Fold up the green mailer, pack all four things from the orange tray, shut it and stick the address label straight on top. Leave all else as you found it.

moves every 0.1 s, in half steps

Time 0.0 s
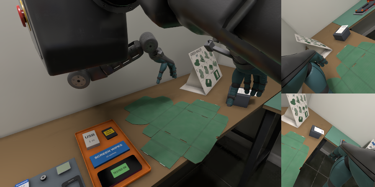C527 R576554360500600501582499557096t515488623i521606624m504606625r487607622e552514254 L533571444500600500417500444096t515512623i521394624m504394625r487393622e427556427

hold
R500496500 L500494500
R500482500e500482500 L500482500e500482500
R500466500e500464500 L500466500e500464500
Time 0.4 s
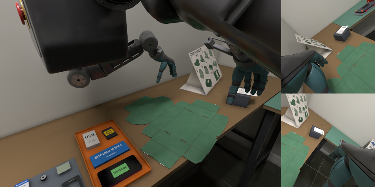C527 R576551360500600501582499557096t515488623i521606624m504606625r487607622e552513254 L533568444500600500417500444096t515512623i521394624m504394625r487393622e427555428

R502452501e500454500 L502452501e500454500
R500444500e502454501 L500446500e504456500
R500448500e502456501 L500448500e504456500
R500456500e500456500 L500456500e500458500
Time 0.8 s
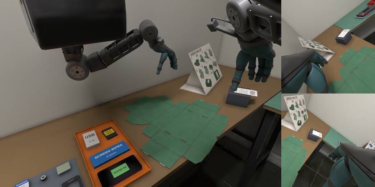C527 R576540360501600501582499557096t515488623i521606624m504606625r487607622e552503254 L533558444500600500417500444096t515512623i521394624m504394625r487393622e428546428

R500460500e500458500 L500458500e500458500
R500458500e500458500 L500460500e500458500
R500462500e500458500 L500462500e498458499
R500472500e497460498 L500472500e494458499
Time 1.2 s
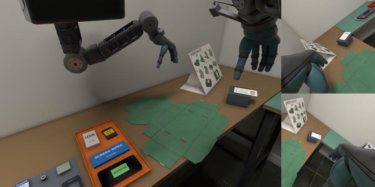C527 R576533360500600501582499557096t515488623i521606624m504606625r487607622e552494254 L533550444500600500417500444096t515512623i521394624m504394625r487393622e428537428

R500486500 L500486500e496474500
hold
hold
hold
hold
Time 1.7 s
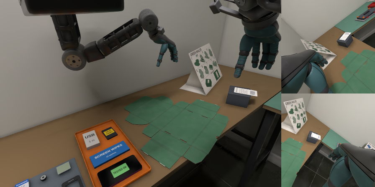C527 R576531360500600501582499557096t515488623i521606624m504606625r487607622e552492254 L533549444500600500417500444096t515512623i521394624m504394625r487393622e427534427

B500500501
B504500509
B511500523
B519500540
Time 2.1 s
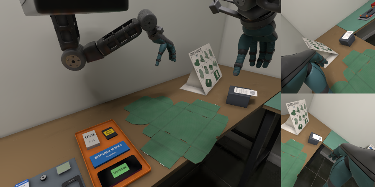C527 R578531366500600501580499560096t515488623i521606624m504606625r487607622e556491258 L531549449500600500420500440096t515512623i521394624m504394625r487393622e427534428

B525499554
B530498565
B533497571
B534495572
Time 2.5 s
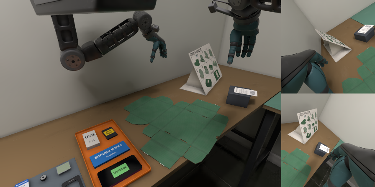C527 R584531396500600501567499574096t515488623i521606624m504606625r487607622e582492283 L523548467500600500433500426096t515512623i521394624m504394625r487393622e424534427

B532493569
B528492562
B522493550
B515495536
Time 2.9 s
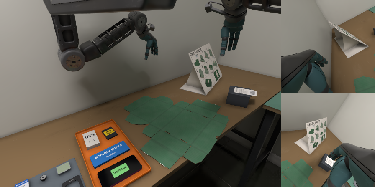C527 R587531418500600501555499584096t515488623i521606624m504606625r487607622e604492311 L515548480500600500445500417096t515512623i521394624m504394625r487393622e424534424

B507497519
hold
hold
hold
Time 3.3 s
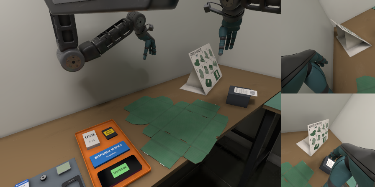C527 R587531423500600501552499585096t515488623i521606624m504606625r487607622e608492316 L513548481500600500448500415096t515512623i521394624m504394625r487393622e423534423

hold
hold
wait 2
Lm500502500
Li498500500m500519499r500511501
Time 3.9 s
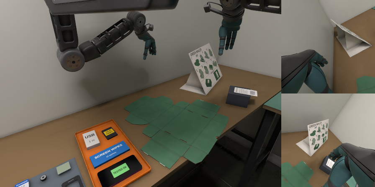C527 R587531423500600501552499585096t515488623i521606624m504606625r487607622e608491316 L513548482500600500448500415096t515512623i521394624m504394625r487393622e423534423

Li496500500m500544485r500542494
Li495500500m502554462r502563467
Lm502539457r503549448
Li498500500m502516471r502521457
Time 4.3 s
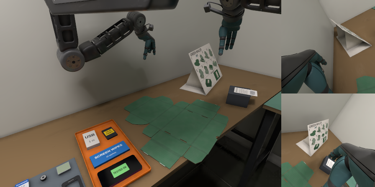C527 R587531423500600501552499585096t515488623i521606624m504606625r487607622e608491316 L513548482500600500448500415073t515512623i516396624m506453590r489458589e423534423

Lr501502478
Lm500501494r500499492
Lm500500495
Rm500498500
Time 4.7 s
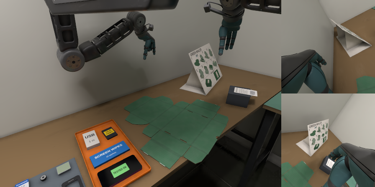C527 R587531423500600501552499585096t515488623i521606624m504606625r487607622e608491316 L513548482500600500448500415072t515512623i515394624m506457576r490460566e423534423

Ri498500500m500481499r500489501
Ri496500500m500456485r500458494
Ri495500500m502446462r502437467
Rm502461457r503451448
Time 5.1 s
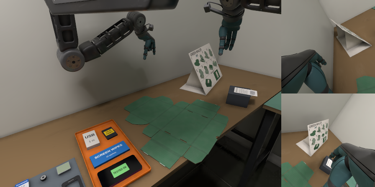C527 R587531423500600501552499585080t515488623i517606624m504559608r488560612e608491316 L513548482500600500448500415072t515512623i515394624m506456574r490460566e423534423

Ri498500500m502484471r502480459
Rr501497481
Rm500499494r500499493
Rm500500495r500500495
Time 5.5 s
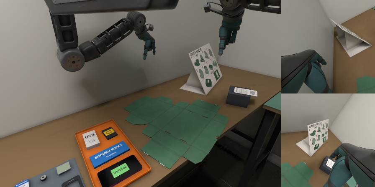C527 R587531423500600501552499585072t515488623i515605624m506543578r490539570e608491316 L513548482500600500448500415072t515512623i515394624m506456574r490460566e423534423

L499506496500498503500
L494528485497494510500
L485564462493488525500e500502490
L469596436494482539500e499502488
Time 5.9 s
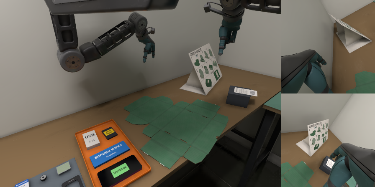C527 R587531423500600501552499585072t515488623i515606624m506544574r490540566e608491316 L511555478492600498452494413072t515512623i515394624m506456574r490460566e424534422

L454606420499476550500e500502483
L445600411506474552500e502502476
L446578413514476549500e504502478
L453554428518482539500e503502480
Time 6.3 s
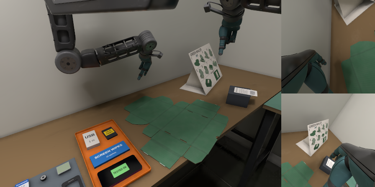C527 R587531423500600501552499585072t515488623i515606624m506544574r490540566e608491316 L499574460458591497472484405072t515512623i515394624m506456574r490460566e424534417

L466532450516488525500e502502486
L481516474508494514500e502500493
hold
hold
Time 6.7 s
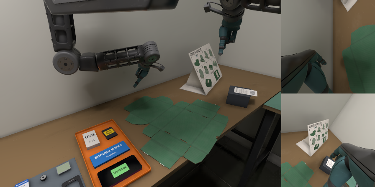C527 R587531423500600501552499585072t515488623i515606624m506544574r490540566e608491316 L494578454447585501480489403072t515512623i515394624m506456574r490460566e424535416

hold
hold
R500502500
R499512496498502501500
R495530489496508501500
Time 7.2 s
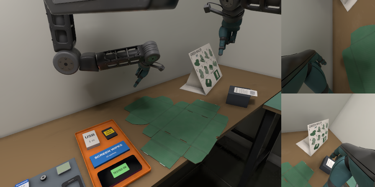C527 R587532422500600501552500585072t515488623i515606624m506544574r490540566e608492316 L494578454447585501480488403072t515512623i515394624m506456574r490460566e424535416

R489552478493514500500
R482572469491518501500e481522491
R474588457490520500500e478524486
R463598445489522498500e471530484
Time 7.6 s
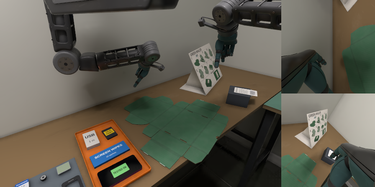C527 R584543417499600496561504579072t515488623i515606624m506544574r490540566e604496314 L494578454447585501479488403072t515512623i515394624m506456574r490460566e424535416

R449606433489524498500e463534480
R436604423490524497500e457536475
R425598414494524495500e452534471
R413588408495522494500e448532469
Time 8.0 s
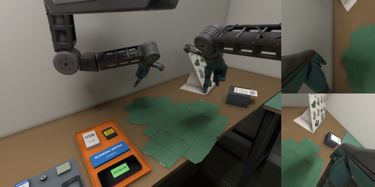C527 R571568400499599488575508566072t515488623i515606624m506544574r490540566e595504309 L494578454447585501479488403072t515512623i515394624m506456574r490460566e424535416

R403572407498520494500e445528468
R399556408502516496500e444524467
R396536412506514495500e445518466
R398520418508512497500e448514469
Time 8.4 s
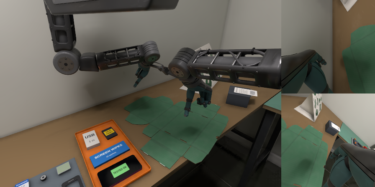C527 R550580381502599489583505556072t515488623i515606624m506544574r490540566e584508302 L494578454447585501480488403072t515512623i515394624m506456574r490460566e424535416

R405506431510510500500e452508471
R416498442511508502500e458504473
R429490453511506502500e465502479
R444488464508504501500e474500484
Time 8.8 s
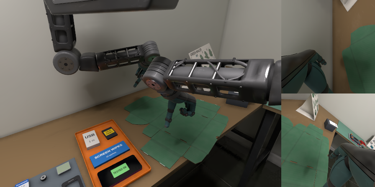C527 R533580369501600496586501551072t515488623i515606624m506544574r490540566e575510296 L494578454447585501480488403072t515512623i515394624m506456574r490460566e424535416

R462492478506502501500
R482496489503502500500
hold
hold
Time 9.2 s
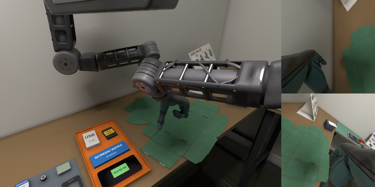C527 R526579365500600500587500550072t515488623i515606624m506544574r490540566e572510295 L494578454447585501479488403072t515512623i515394624m506456574r490460566e424535416

R501500502
hold
B501500502
B506498510
B513494523
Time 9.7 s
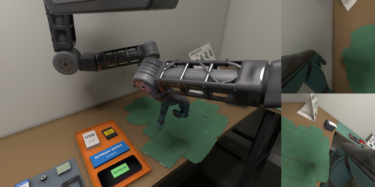C527 R526579366500600500586500550072t515488623i515606624m506544574r490540566e573510296 L494579454447585500480488403072t515512623i515394624m506456574r490460566e424535416

B521490536
B528486548
B534483559
B538479567
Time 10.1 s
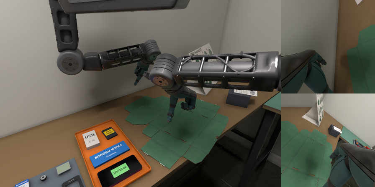C527 R537579379500600500579500561072t515488623i515606624m506544574r490540566e592510315 L493579462448585493493488401072t515512623i515394624m506456574r490460566e428535414

B540474573
B542470577
B542468580
B539466579
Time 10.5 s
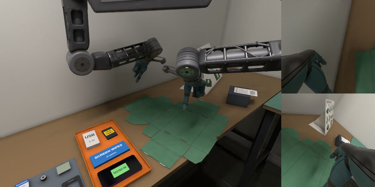C527 R551579397500600500566500575072t515488623i515606624m506544574r490540566e621510350 L492579470450585483512488401072t515512623i515394624m506456574r490460566e439535411

B535465576
B530465570
B525468563
B520472554
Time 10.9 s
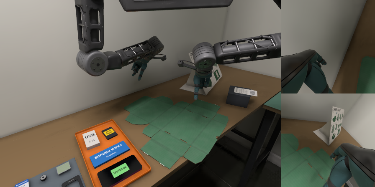C527 R567579419500600500546500589072t515488623i515606624m506544574r490540566e643510385 L492578477456585472535488407072t515512623i515394624m506456574r490460566e453535406

B515477544
B510483532
B506490518
hold
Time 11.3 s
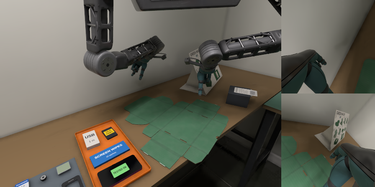C527 R572579428500600500537500593072t515488623i515606624m506544574r490540566e651510402 L492578478458585468544488411072t515512623i515394624m506456574r490460566e460535404

hold
hold
hold
hold
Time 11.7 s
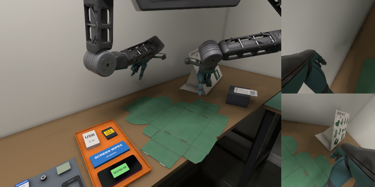C527 R571579428500600500537500593072t515488623i515606624m506544574r490540566e651510401 L491578478458585468544488411072t515512623i515394624m506456574r490460566e460535404

hold
L502500500502502500500
L504498504508506502500
L506498506514510505500e480496503
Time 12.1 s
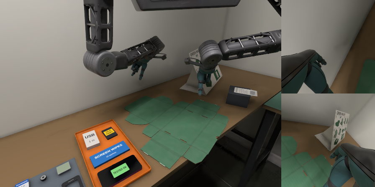C527 R571579428500600500537500593072t515488623i515606624m506544574r490540566e651510401 L492578478457585471543490410072t515512623i515394624m506456574r490460566e460535404

L510496506520516507500
L514494505526522507500e462492504
L520496501530526505500e454490504
L524496495532532503500e448486506
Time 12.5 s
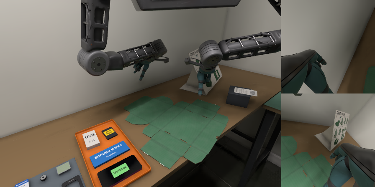C527 R572579428500600500537500593072t515488623i515606624m506544574r490540566e651510402 L495577480450587493529509405072t515512623i515394624m506456574r490460566e452533405

L531498485532538501500e444482504
L535502469530542499500e438478501
L538506454528546495500e434474501
L539510436524550491500e430468501
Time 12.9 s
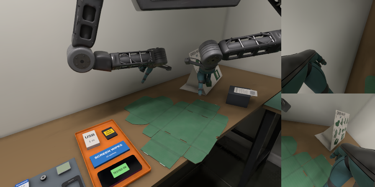C527 R572579428500600500537500593072t515488623i515606624m506544574r490540566e651510402 L502577476454585527501530405072t515512623i515394624m506456574r490460566e440529405

L536512417518552489500e428464501
L528516399511554486500e428458499
L521516383505554484500e430454497
L511516370497550482500e432450497
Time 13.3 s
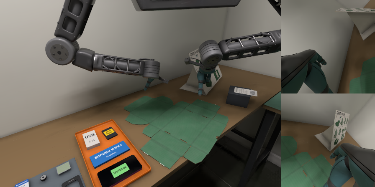C527 R571579428500600500537500593072t515488623i515606624m506544574r490540566e651510402 L509580456477584549468541414072t515512623i515394624m506456574r490460566e425520405

L502514360489546482500e436448495
L492508358485542481500e442448494
L486502359481538483500e448448494
L482496365479534485500e454450494
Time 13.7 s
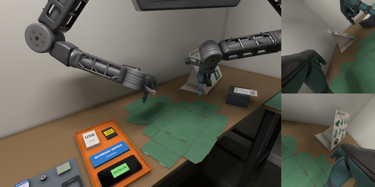C527 R571579428500600500537500593072t515488623i515606624m506544574r490540566e651510402 L509582426503590543448538424072t515512623i515394624m506456574r490460566e413510404

L479492377477528487500e460454494
L479488391478522489500e466458495
L482486409480518491500e474464495
L485488429484512493500e480472495
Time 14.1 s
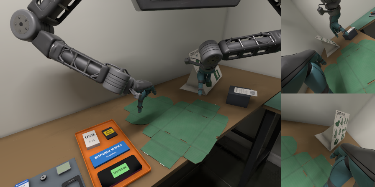C527 R571578428500600500537500593072t515488623i515606624m506544574r490540566e651510402 L505580402516595528438532428072t515512623i515394624m506456574r490460566e406501402

L488492451488508495500e486480497
L493494474
L498498492498502498500
L500500498
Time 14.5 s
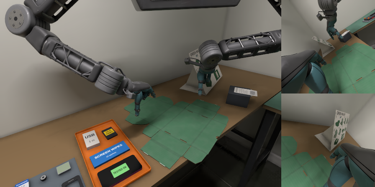C527 R571579428500600500537500593072t515488623i515606624m506544574r490540566e651510402 L504579395520596522436529429072t515512623i515394624m506456574r490460566e404498402

hold
L500500500
R500510500t500501500i500499500 L502502502t500499500i500501500
R498550502t500507502i500494502m500500499r500501499 L508508510t500493502i500507502m500500499r500500499e504504494
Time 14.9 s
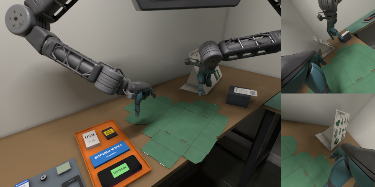C527 R571579428500600500537500593071t515488623i515605624m506544574r490540566e651510401 L504579395520596522436530429071t515512623i515395624m506456574r490460566e404498402

R498590504t500504501i500496501m501500500r500501500 L513518517t500495501i500504501m501500500r500501500e506508490
R496610504500502500500m500500501 L511526514t500497501m500500501r500500501
R498612502t500501500i500498500m500500501 L508530508t500499500i500502500m500500501r500500501
R498612502t500508502i500496501m500500499r500500499 L504532506t500494501i500507501m500500499r500500499
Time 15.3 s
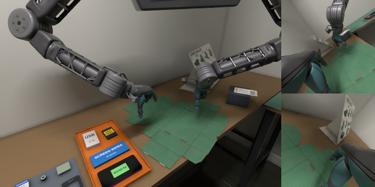C527 R571603429501600500538500593061t515493624i515596627m506544575r490541566e645515402 L506585398520596522436530429062t515506625i515401625m506456575r490460566e406501401

R500602502t500502500i500502499m500500499r500499500e464532508 L502534504t500495500i500505500m500500499r500500499
R500572500t500508501i500498500m500500499r500500499e474524511 L500534502t500496501i500505501
R500542500t500515501i500490501m500500497r500500497 L498534500t500488501i500513501m500500498r500500498
R500526500t500522501i500483501 L498534498t500499500i500503500m500500501r500500501
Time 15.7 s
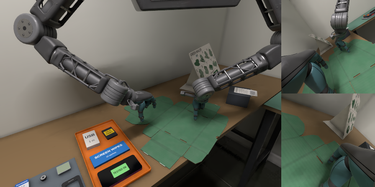C527 R570617429500600500538500593045t515505626i515585628m506544572r490541564e639520403 L506592398520595522436530429046t515496626i515413627m506456573r490460564e409505402

R502522500t500496499i500510498m500500501r500500501 L498534498t500492500i500509500m500500499r500500499
R502520498t501501500i500507499m499500500r500501500 L498534498t500503499i500497499m500500501r500500501
Rt501502500i500505499m500500497r500500497 L494534496498500502500t500502499i500500495m500500501r500500501
Rt501500500i500504499m500500497r500500497 L494534496t500502499
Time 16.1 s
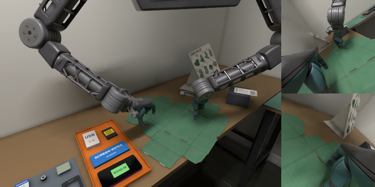C527 R570617429500600500538500593044t514506626i514585628m506544570r490541562e638520403 L506599398519596522436529429047t515497625i515414623m506457574r490460566e412508402

Rt502498500i501506499m500500497r500500497 L494532496t500499498i500502492
Rt502497500i501508499m500500497r500500497 L496532496t500497496
Rt502495500i501510498r500501498 L496532496t500495493i500503493
Rt501494500i500511498 L494532496t500496493
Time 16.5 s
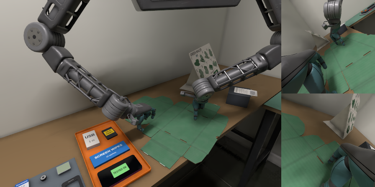C527 R570617429500600501538500593045t514506626i515587628m506544567r490541559e638521403 L505606397519596521436529429042t516493621i516416616m506457574r490460566e415511402

Rm500500501r500500501 L494532498t499495491i500504493
Ri500508498 L494534496t500495491
Rt502501500i501501500 L494534496t500495492i500505495
Rt502505500i501496500m500501498r500501498 L494532494t501495495
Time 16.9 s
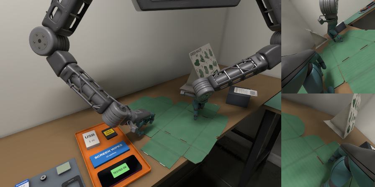C527 R570617430499600500538501593048t513504626i514591628m506544568r490541560e639520403 L505613397520596522436529429032t515487609i516421608m506457574r490460566e418514402

Rt502508500i501494500m500500497 L496530496t500497500i501503499m500500499e518516507
Rt502506501m500500497r500501497 L500528498t500492499i501508498m500500497r500500497
Rt502504500i501498500m500501497r500501498 L500526502t500498499i500502500m500500499r500500499
Rt502503501i501501500 L500522502t501501498i500497501m500500501r500500501
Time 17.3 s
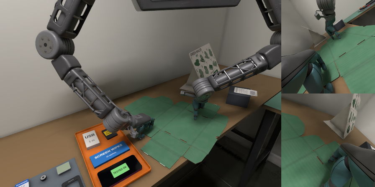C527 R570617430500600500538500593048t513503625i515589628m506544564r490543557e639520403 L505619397520596522436529429023t516480607i517428606m506456572r490460564e422518402

L500520502i499495501
Rt502502501r500500499 L500514500
R502520494t502502500 L498514500
Rt502505500i501497500 Lt503503501
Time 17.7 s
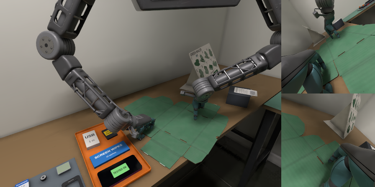C527 R570617430499600500538501593048t513504626i515590628m506545563r490543556e639520403 L505620397518596520435527429026t514481606i516423608m506456574r490460566e422518402

Rt502508500i501494500 Lt503504501
Rt502506501i501496501 L498510502
Rt502504500i501498500 L500506504t504505501
Rt502502501i501500500 L504502504
Ri501500500 L510502508t504505501
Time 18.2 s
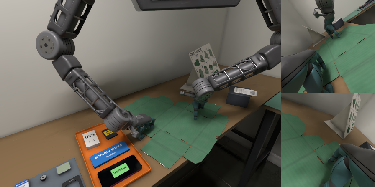C527 R570617430499600500538500593048t513504625i514589628m506545563r490543556e639520403 L505620397518596520435527429028t515483606i516423608m506456574r490460566e422518403

Rt502501501i501502500 L512504510
Rt502502500i501500500 L515504515
Rt502507500i501495500 L513506515t503501500
Rt502508500i501491501 L509506512
